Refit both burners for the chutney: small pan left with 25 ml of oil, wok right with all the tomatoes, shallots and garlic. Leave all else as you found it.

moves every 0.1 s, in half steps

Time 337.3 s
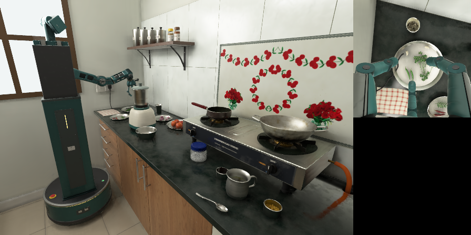C518 R393582725518597516532510406070t500457651i538522651m463522651e336543660

R469500525501494502500 B500500481
R468500527501494502500 B500500481
R468500527500492500500 B500500480
R466500528500492500500 B500500480
R466500526500492500500 B500500479
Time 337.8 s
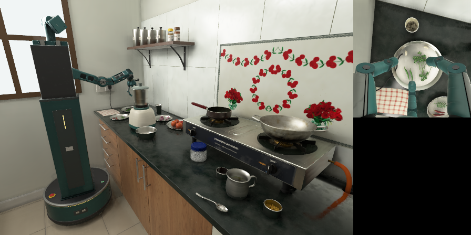C518 R394582724518597516531510406070t500457651i538522651m463522651e337544660

R462500529500492500500 B500500479
R463500531500492500500 B500500479
R463498533500492500500 B500500479
R463500531500492500500 B500500478
R461500531500492500500 B500500477
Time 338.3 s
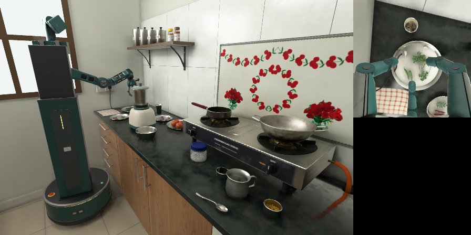C518 R394582724518597516531510405070t500457651i538522651m463522651e338547660

R463500531500492500500 B500500477
R461500531500492500500 B500500477
R461500533500490500500 B500500477
R460500536500490500500 B500500476
R459500534501492502500 B500500476
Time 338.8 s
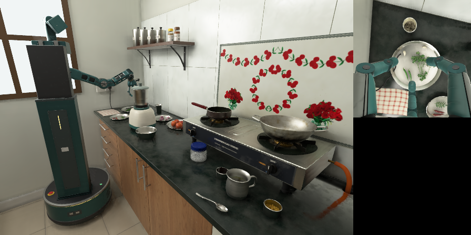C518 R395582723518597516531510405070t500457651i538522651m463522651e339548660

R458500534501492502500 B500500476
R458500534500490500500 B500500476
R456500537500490500500 B500500475
R458498536500490500500 B500500475
R458498536500490500500 B500500475
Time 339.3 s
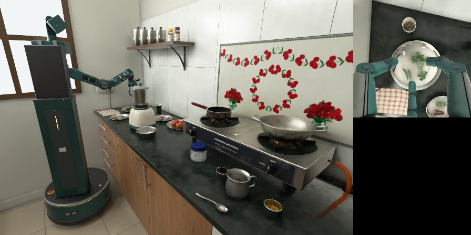C518 R396582722518597516530510405070t500457651i538522651m463522651e340550660

R456500537502490499500 B500500475
R456500537502490499500 B500500474
R456500537500490500500 B500500474
R456500537500490500500 B500500474
R454500537500490500500 B500500475
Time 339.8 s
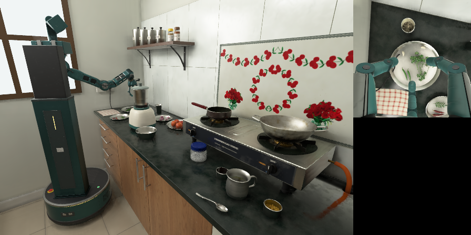C518 R396582722519597516530510405070t500457651i538522651m463522651e341553660

R455500539501490502500 B500500475
R455500539501490502500 B500500474
R456500537500490500500 B500500474
R456500537500490500500 B500500474
R455500539500490500500 B500500474
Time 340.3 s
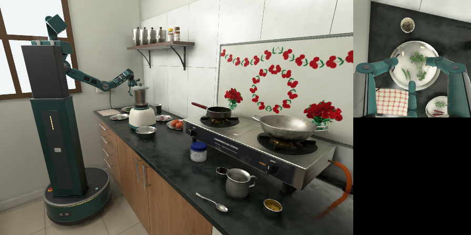C518 R396582722518597516529510405070t500457651i538522651m463522651e342554660

R455500539500490500500 B500500474
R455500539500490500500 B500500474
R455500539500490500500 B500500474
R455498539500490500500 B500500474
R455500539501490502500 B499500475
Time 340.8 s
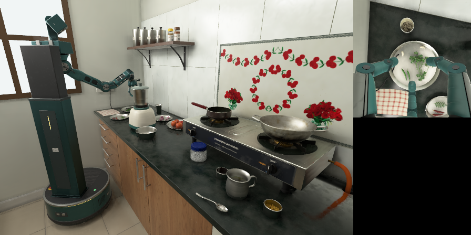C518 R397582722519597516529510405070t500457651i538522651m463522651e343555659

R454500537501490502500 B500500475
R454500537500490500500 B500500475
R457500539500490500500 B500500474
R457500539500490500500 B500500474
R456500537500490500500 B500500475
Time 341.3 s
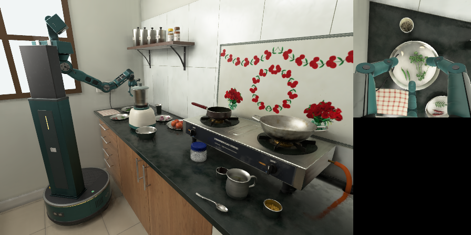C518 R397582721518597516529510405070t500457651i538522651m463522651e344557659

R456500537500490500500 B500500476
R457498539500490500500 B500500475
R457498539500490500500 B500500475
R457500539500490500500 B500500476
R458500536500490500500 B500500477
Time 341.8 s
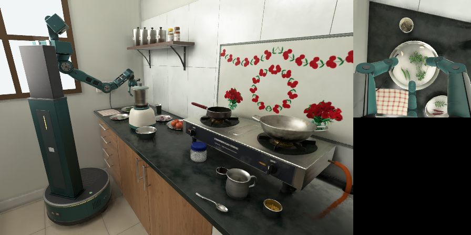C518 R397582721519597516529510405070t500457651i538522651m463522651e345558659

R458500536500490500500 B500500477
R458500536501490502500 B500500476
R459500534501492502500 B500500477
R461500533500492500500 B500500477
R459500534500490500500 B500500478
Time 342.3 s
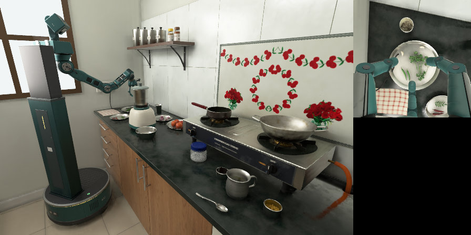C518 R397582721518597516529510405070t500457651i538522651m463522651e346558659

R459500534500490500500 B500500478
R460500536500492500500 B500500479
R461500533500492500500 B500500479
R463500533502492499500 B500500479
R465500530502492499500 B500500479
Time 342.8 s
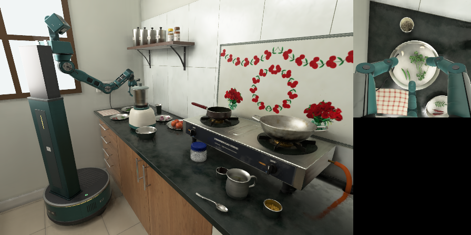C518 R397582721519597516529510405070t500457651i538522651m463522651e346559658

R465500530500492500500 B500500480
R465500530500492500500 B500500481
R465500530500492500500 B500500481
R465500530501492502500 B500500481
R467500530501492502500 B500500482
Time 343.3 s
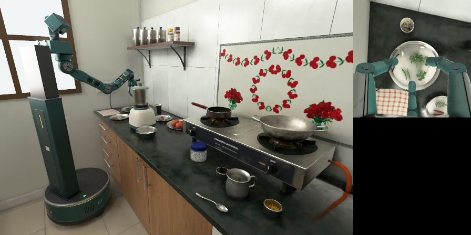C518 R396582721518597516529510405070t500457651i538522651m463522651e347560658

R469500529500492500500 B500500483
R470500527500492500500 B500500483
R470500527500492500500 B500500484
R469500525500494500500 B500500484
R469500525500494500500 B500500484
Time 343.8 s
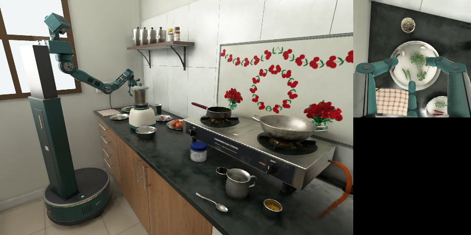C518 R396582722518597516530510405070t500457651i538522651m463522651e347560658

R473500524500494500500 B500500485
R473500524500494500500 B500500486
R473500524500494500500 B500500487
R475500521500494500500 B500500487
R476500519500494500500 B500500487
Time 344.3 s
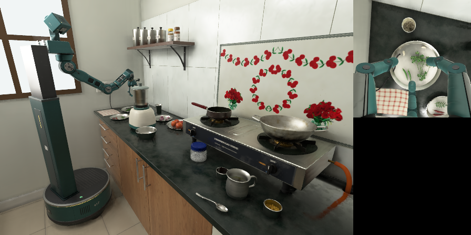C518 R396582722518597516530510405070t500457651i538522651m463522651e347560658

R478500518 B500500488
R479500520500496500500 B500500489
R478500518500494500500 B500500489
R479498516 B500500490
R481500515501496502500 B500500491
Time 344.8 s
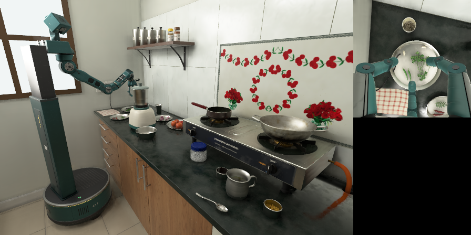C518 R395582722518597516530510405070t500457651i538522651m463522651e347561658

R482500517501496502500 B500500491
R485500514500496500500 B500500492
R485500512500496500500 B500500493
R485500512500496500500 B500500493
R487500512 B500500493
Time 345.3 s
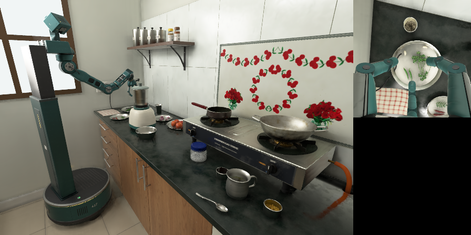C518 R395582723518597516531510405070t500457651i538522651m463522651e347560658

R488500509500498500500 B500500495
R490500509500498500500 B500500496
R490500509500496500500 B500500496
R492500508 B500500496
R493498506 B500500497
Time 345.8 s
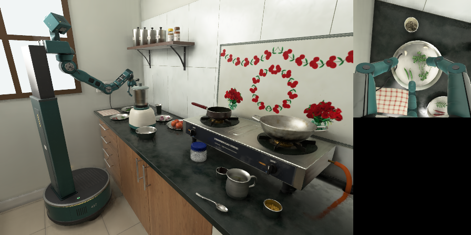C518 R394583724518597516531510406070t500457651i538522651m463522651e347560658

R495498504
R495500504 B500500499
R493502504500498500500
R495500504
R497500503
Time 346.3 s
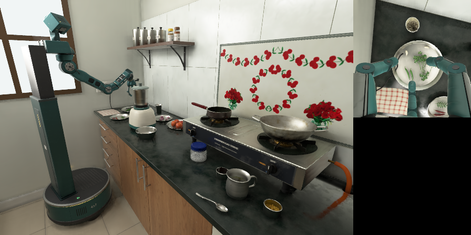C518 R393582724518597516532510406070t500457651i538522651m463522651e347561659

hold
hold
hold
R500506500
R500518500e500518500
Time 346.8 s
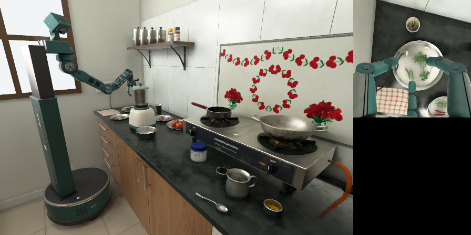C518 R393583725518597516532510406070t500457651i538522651m463522651e346561659

R500534500e500536500
R500546500e500546500
R500550500e498546499
R500548500e498544499
R500542500e500542500
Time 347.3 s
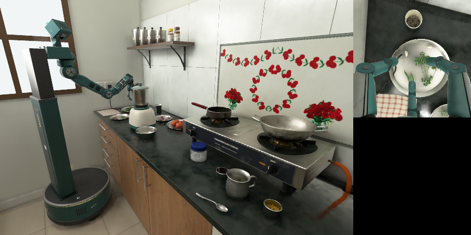C518 R393595725518597516532510406070t500457651i538522651m463522651e346572658

R500540500e500542500
R500540500e500542500
R500540500e500540500
R500536500e501538502
R500524500e503532503
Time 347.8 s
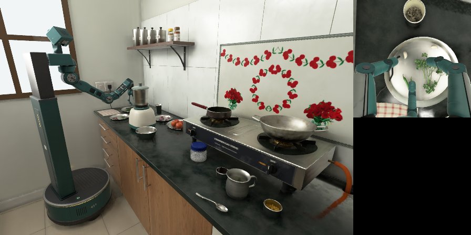C518 R393606725518597516532510406070t500457651i538522651m463522651e346583658

hold
hold
R500500500
hold
hold
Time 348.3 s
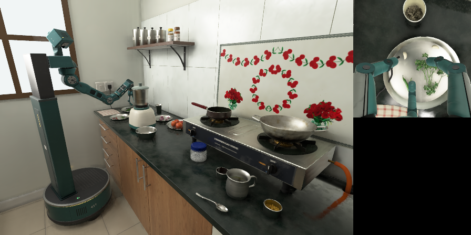C518 R393607725518597516532510406070t500457651i538522651m463522651e347585659

R500502500497506503500t500496501i503502501m497502501
R500502500493514504500t500491501i508505501m492505501
R499502502488522508500t500486501i513507501m487507501
R499504502486528508500t500484501i515508501m485509501
R501504502484530509500m489506500
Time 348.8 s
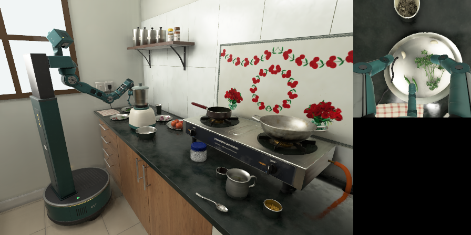C518 R393607725514599506517504402097t500443652i549528652m451528653e346582662

R498506501484530511500
R498502501484530511500
R500504500484530509500
R501504502484530509500
R499504502484530509500
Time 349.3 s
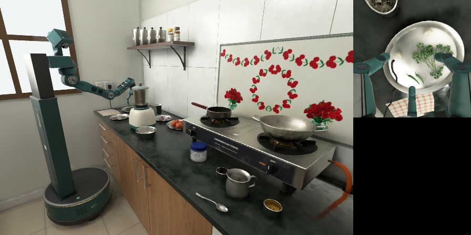C518 R392609724504599488489489401110t500437653i555532653m445532652e347574668

R500504500484530509500
R500506500486528508500
R500508500488526508500
R500510500489520507500
R501518502493514504500
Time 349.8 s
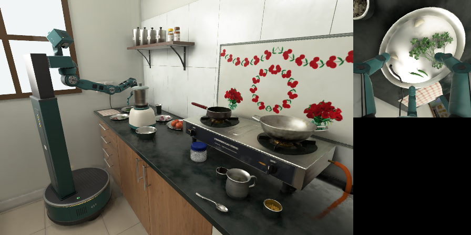C518 R392611724491597476467474409110t500437653i555532653m445532652e349563673

R501526502496508501500
R500522500
R500516500
hold
R499502498
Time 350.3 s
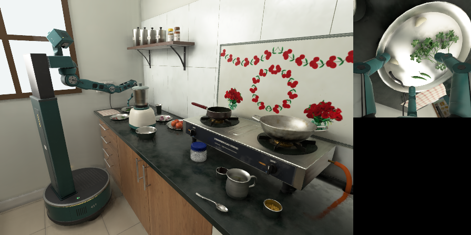C518 R392615724490596474464472411110t500437653i555532653m445532652e349562673

R494500493
R488500487
R485502483
R485500481
R485500481
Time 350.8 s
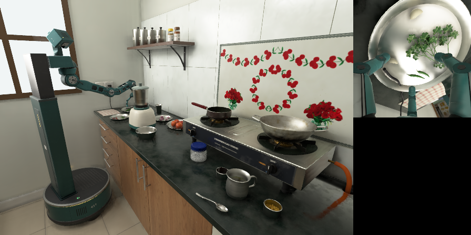C518 R389615721490596475464473411110t500437653i555532653m445532652e347570671

R485500483
R485500483
R485500483
R488500487
R492496492
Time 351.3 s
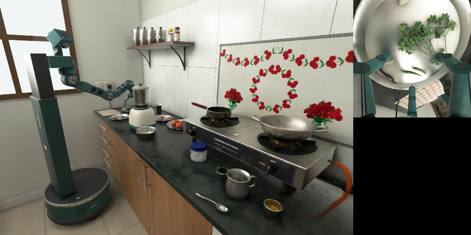C518 R385615716490596474464473411110t500437653i555532653m445532652e344577668

R501474496
R517456493
R552460478
R580480460
R593492452
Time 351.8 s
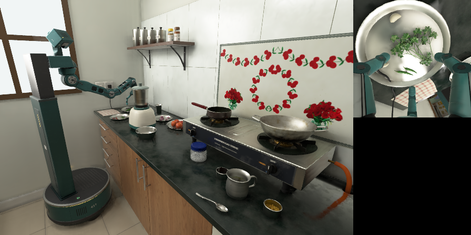C518 R394608711490596474464472411110t500437653i555532653m445532652e351571666

R587494454
R565494466
R545496475
R529498486
R518500491
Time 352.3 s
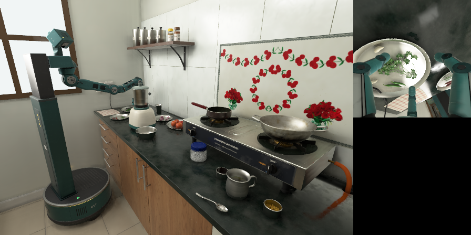C518 R410607703490596474464472411110t500437653i555532653m445532652e360561662

R509498495
hold
hold
hold
R498510501
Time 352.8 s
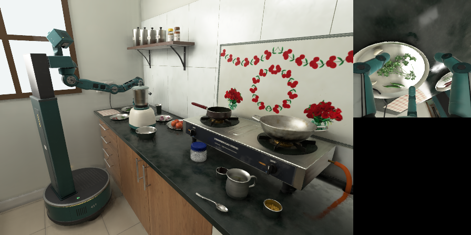C518 R412607702490596474464472411110t500437653i555532653m445532652e360560662

R500520500
R500526500
R500524500
R500524500
R500520500
